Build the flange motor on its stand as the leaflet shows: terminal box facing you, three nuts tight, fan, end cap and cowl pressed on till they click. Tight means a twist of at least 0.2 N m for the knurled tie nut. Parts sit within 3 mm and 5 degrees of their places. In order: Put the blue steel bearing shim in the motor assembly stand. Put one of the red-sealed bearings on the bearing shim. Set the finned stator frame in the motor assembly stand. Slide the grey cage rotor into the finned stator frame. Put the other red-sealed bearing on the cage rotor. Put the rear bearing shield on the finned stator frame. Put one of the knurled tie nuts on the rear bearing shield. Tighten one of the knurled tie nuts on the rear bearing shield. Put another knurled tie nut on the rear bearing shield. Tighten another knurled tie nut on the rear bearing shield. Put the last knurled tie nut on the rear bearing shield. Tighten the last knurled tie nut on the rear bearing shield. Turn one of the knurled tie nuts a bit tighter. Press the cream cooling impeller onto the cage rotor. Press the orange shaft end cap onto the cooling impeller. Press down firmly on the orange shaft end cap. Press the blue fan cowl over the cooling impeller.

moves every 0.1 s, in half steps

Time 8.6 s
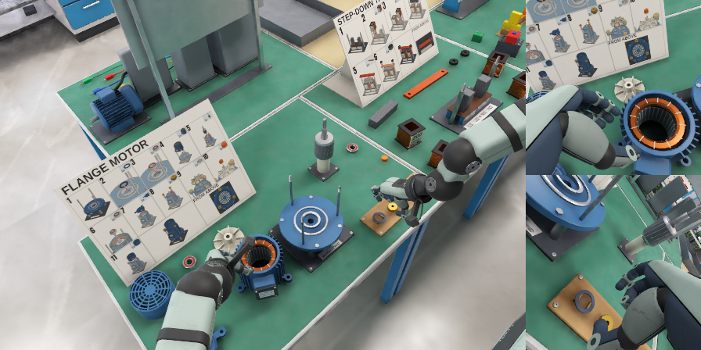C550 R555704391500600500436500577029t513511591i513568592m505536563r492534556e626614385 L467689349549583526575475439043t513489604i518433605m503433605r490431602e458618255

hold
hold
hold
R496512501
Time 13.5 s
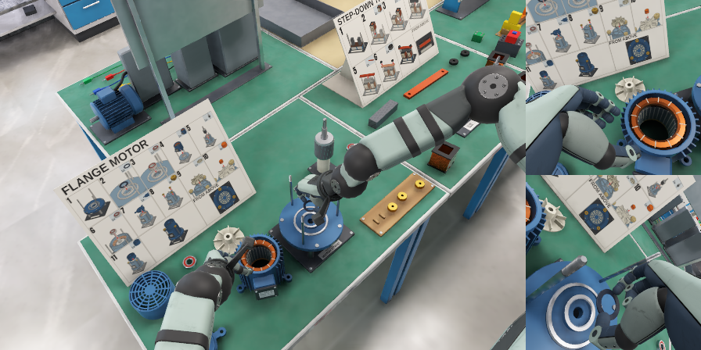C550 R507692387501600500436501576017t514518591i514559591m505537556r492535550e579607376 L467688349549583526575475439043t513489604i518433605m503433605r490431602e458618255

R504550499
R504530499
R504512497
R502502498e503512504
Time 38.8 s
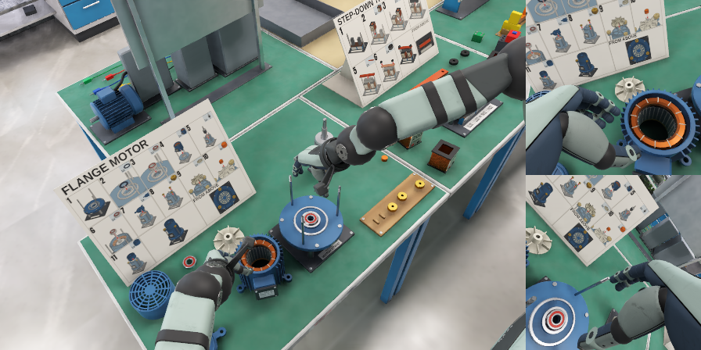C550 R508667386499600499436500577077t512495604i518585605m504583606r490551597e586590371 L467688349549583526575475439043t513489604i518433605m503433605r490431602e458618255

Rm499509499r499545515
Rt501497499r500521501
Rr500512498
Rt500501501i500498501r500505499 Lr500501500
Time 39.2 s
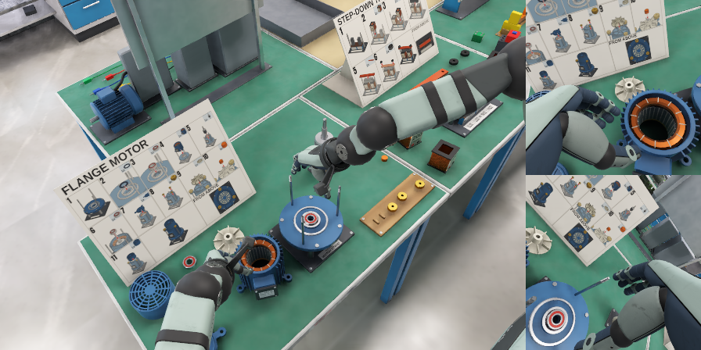C550 R508667386499600499436500577081t513490603i518589604m503589605r489587603e586590371 L467688349549583526575475439043t513489604i518433605m503433605r490431602e458618255

R499498492t500509502i500493501m500497500r500499499 L502492502
R492498483504498501500t500513502i500490501m500493500r500492499 L503480508
R479498467509494505500t500514501i500489500m500490500r500490499 L502464514500502500500
R469500450513490508500t500510500i500493499m500489500r500489500 L501448522500504500500
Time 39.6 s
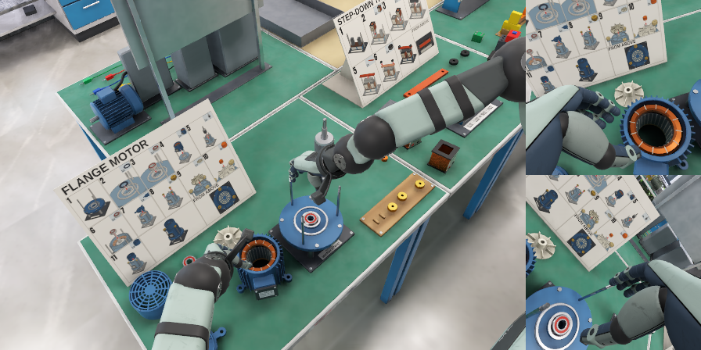C550 R505667382497600503434496575062t513504605i517576606m504581605r490579602e583590369 L467683351550583526574475438043t513489604i518433605m503433605r490432602e459616256

R459504435516488512500t500509499i500494499m500489500r500489500 L500442528500504500500
R451510426518486512500t500503500m500489500r500494500 L501446532500504500500
R451520426516488510500t500504500i500495500m500495500r500495500 L501462532500504500500
R456530431514490510500i500495500m500495500r500497500e434524465 L500480530500504500500
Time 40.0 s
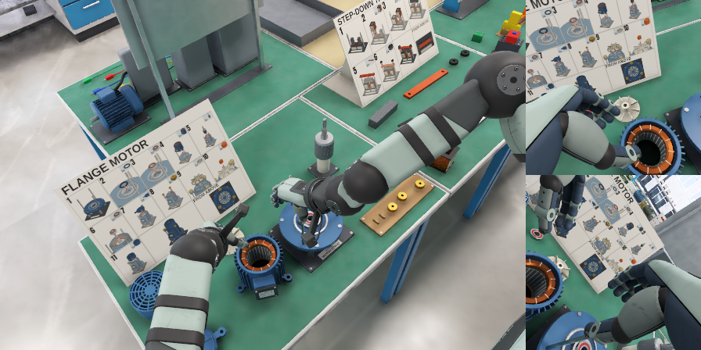C550 R494670367489598514428482567048t513510605i517571605m504570605r490570602e572590362 L466674358550583524572475436043t513489604i518433605m503433605r490432602e461611262

R464540443511492509500i500499500m500500499r500497500e439534470 L501506524
R469546454509494507500t500507499i500497500m500498499e446538473 L503530520
R476550461507496505500t500501500m500498500 L502546516
R479550465505496503500t500502500i500497500 L500548516500502500500
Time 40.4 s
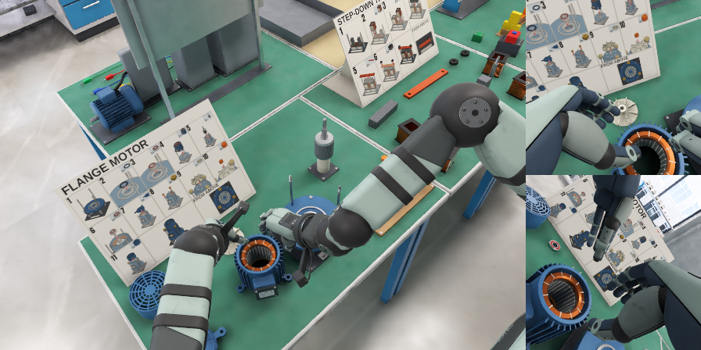C550 R487680358484597519426475563042t513514604i517568605m504568605r490568602e560597356 L466681362551583524572474435043t513489604i518433605m503433605r490432602e461613267

R482544470504496501500t500498500i500499500 L502544512
R486536476504498501500t500498500 L503536510
R491526481 L503526508
R496518486500498502500 L503518504
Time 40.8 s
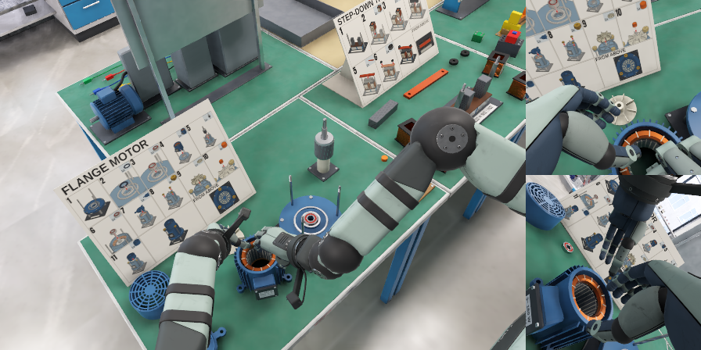C550 R483688353483596521425473561043t512512605i517567605m504567605r490568602e554603351 L466688364551583523571474435043t513489604i518433605m503433605r490432602e462618270

R499508494 L502508502
R502504498500500502500
hold
hold
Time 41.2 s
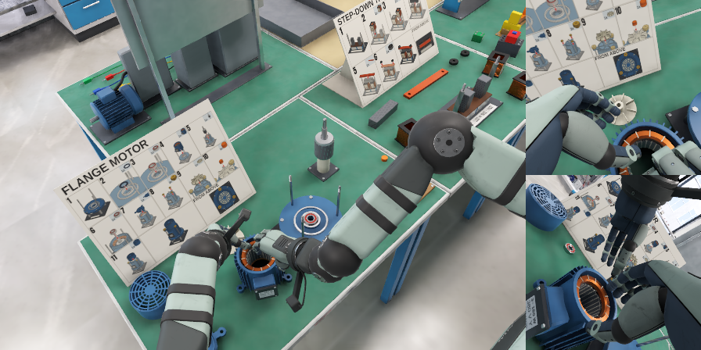C550 R483689353482596521426473561043t512512605i517567605m504567605r490568602e553604351 L466689364551583523571474435043t513489604i518433605m503433605r490432602e462618271

hold
hold
hold
R504498499 L506498501
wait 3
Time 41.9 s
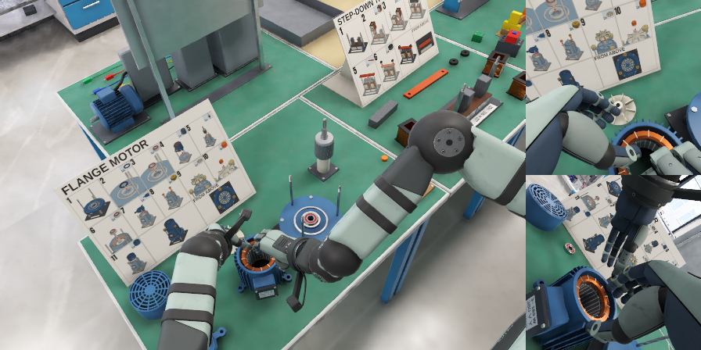C550 R483689353482596521426473561043t512512605i517567605m504567605r490568602e553604351 L466689364551583523571474435043t513489604i518433605m503433605r490432602e462618271

R504502499t500501500 L502504500
R504506499500498500500 L502510500
R504514499 L500520500500500502500
R506524499502498500500 L500528498
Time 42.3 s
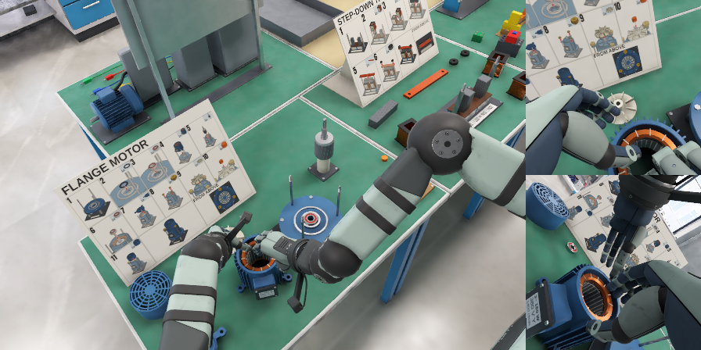C550 R483691353482596521425473560042t513512605i517567605m504567605r490568602e553605351 L466692365551583523571475435043t513489604i518433605m503433605r490432602e462620271

R506536499 L500538498
R504544499500498500500 L502546498e501534510
R502546500 L502548500e501538510
R504542499e495540511 L502544500
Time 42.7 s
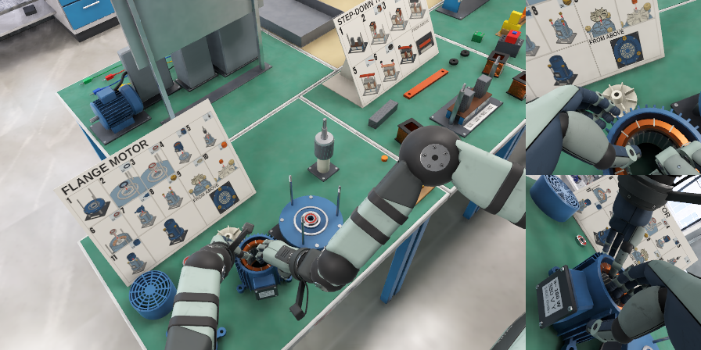C550 R484699353482596521424473559042t513512605i517567605m504567605r490568602e551611351 L465701364551583523571475435043t513489604i518433605m503433605r490432602e462626272

R504530499e500538516 L502530500
R504518499e502530514 L504518499
R504506499e501516508 L504504499
Rr500499500
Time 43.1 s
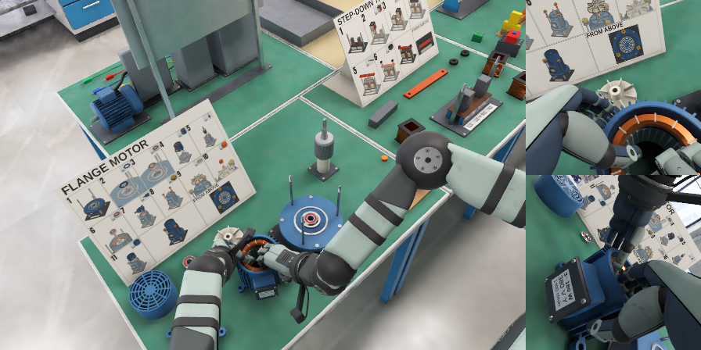C550 R484704353482596521424472559042t513512605i517567605m504567605r490568602e551617353 L466705365551583524571475435044t513489604i518433605m503433605r490432602e462628273

L502500498
Lt499500500
Rt500502500i500498500m500498500r500499500 Lt499498500i500502500m500502500r500502500
Rt500505500i500495500m500495500r499500500 Lt499495500i500505500m500505500r500505500
Rr499500500 Li500505500r500505500
Rt500505500i500495500m500495500r500500501 Lt499495500i500506500m500505500r500505500
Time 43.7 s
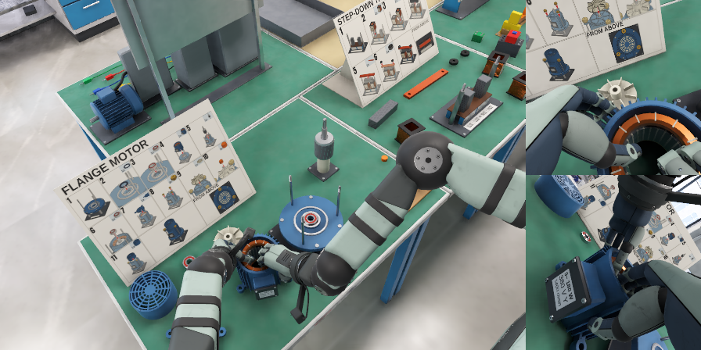C550 R484704353482596521424473559036t513515605i517564605m504564605r489569602e551617353 L466705364551583523571475435039t514488605i518436606m504436605r490435602e462628273

Rt500504500i500495500m500495500r500499500 Lt498496500i500506500m500505500r500505500
Rt500504500i501500500m500495500r500499500 Lt498496500i500506500m500505500r500505500
Rt500504500i500501500m499500500 Lt498495500i500501500m500505500r500505500
Rt500504500m500501500 Lm500505500r500505500
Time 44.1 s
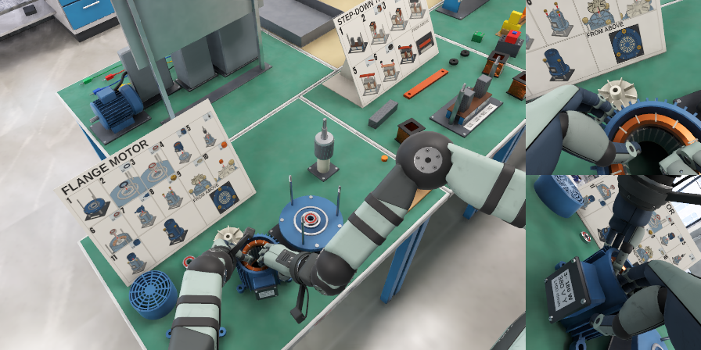C550 R484704353482596521424473559029t513520605i518562606m503560606r489568602e551617353 L465705365550583524572475435032t515486605i518441606m504442605r490442602e462628273

Rt500505499i500495499m500497499r500499500 Lt498495500m500499500r500505500
Rt501518494i500487497m500491497r500497500 Lt498499500i500502500m500501500r500504500
Rt503530487i500479494m500487496r500494499 Lt499485497i500510498m500505498
Rt503531484i499479493 Lt500472491i499518495m500510497
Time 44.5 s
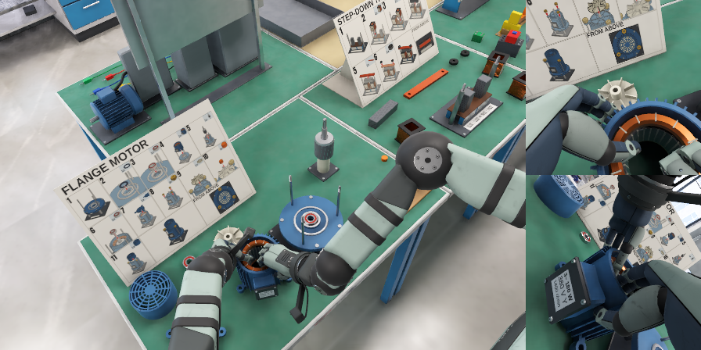C550 R483704353482596521424473559018t515528603i518559605m503558605r489567602e551617353 L465705365550583524572475435030t515484605i518441606m503442605r490447602e462628273

Rt502527486i499479493m501488496r500494499 Lt502462484i499523492m500512495
Rm501487496 Lt501465485m500512495r500506498
Rt502526487 Li500523491m501514495
Rm500487495 Lt500467486r501507498
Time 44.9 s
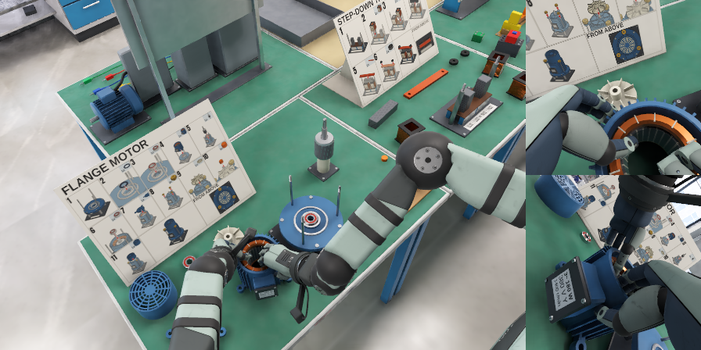C550 R484704353482596521424473559016t515530602i516559605m504558605r489567602e551617353 L466705365550583524572476435025t516480604i517442606m503442605r489447602e462628273

hold
hold
hold
R504496499 L502496498
R504494499 L502492498
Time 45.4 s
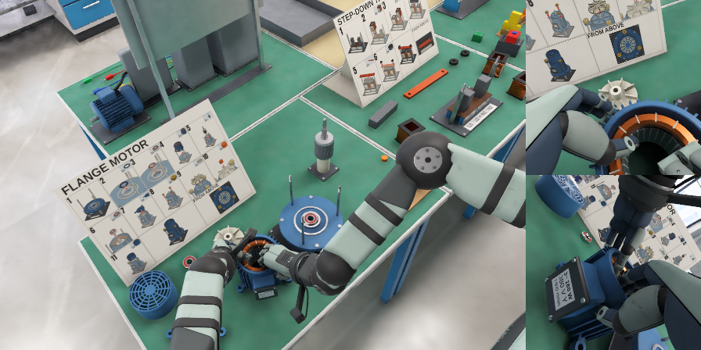C550 R483704353482596521424473559016t515529603i516559605m503558605r489566602e551617353 L466705365549584524572476435025t517480604i519443605m504443605r490448602e462628273

R504488499 L500488498
R506480499 L500480498
R506472501 L500470498
R507458503502500502500 L502454500502500498500
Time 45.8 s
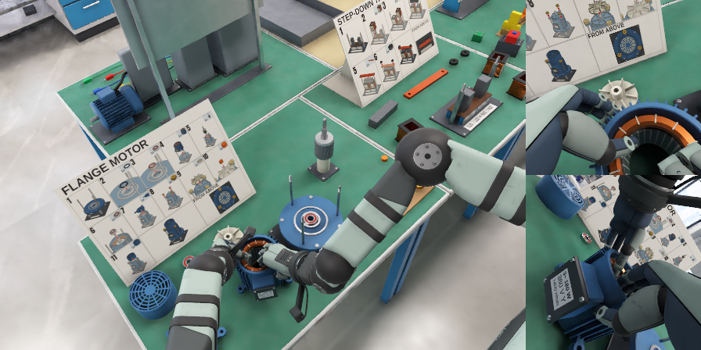C550 R483702352483596520423474559016t516529603i516558605m503558605r490565602e551615353 L465704364550584523572475435024t516480604i519443605m503444605r490449602e462627272

R509444505502498502500t499527486 L502438500502498498500
R511430507503496504500 L502426500502496498500
R511422509503494504500 L502412500502494498500
R512416510502492502500 L502404500502492498500t498466486
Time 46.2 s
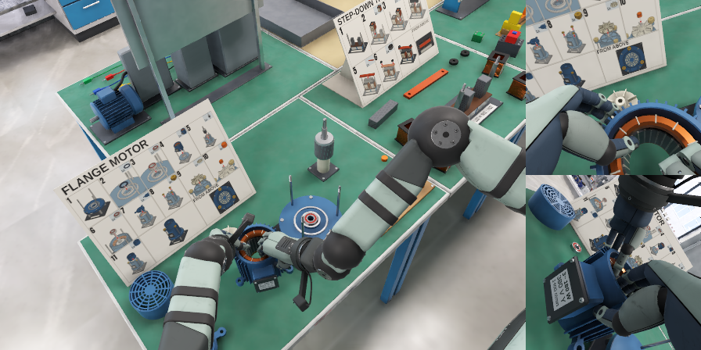C550 R484691353482596520422474556016t516529603i516558605m503558605r490565602e555607355 L466693364549584525574475438024t516480604i519443605m503444605r490449602e462620271

R512410510502490502500 L502402500502490498500
R514408512500488502500 L504400501502488498500
R516408514501486504500e559450528 L506398501502488498500e508462501
R518408516502486502500e563454529 L508398501502486498500e510464503
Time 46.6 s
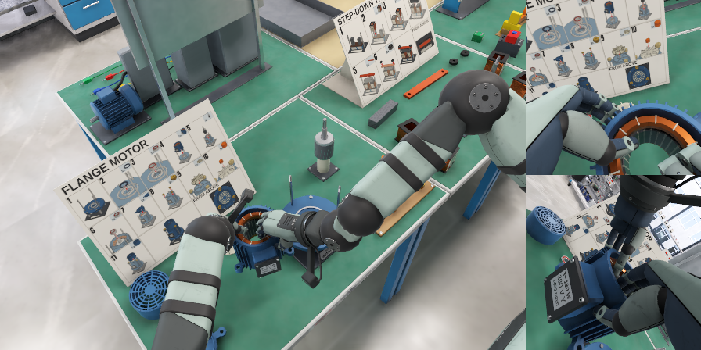C550 R486673355479596518416473547016t516529603i516558605m503558605r490565601e565595359 L467674364546584530581475446024t516480604i519444605m503444605r490449602e463611269

R521408517502484502500 L510400501502486498500e513460504
R525414521500484502500 L515404504502484498500e518456512
R532424526500484502500 L521414509502484498500e521462519
R541436533502484502500t498527486i501480493r500496500 L531428516502484498500e526464527
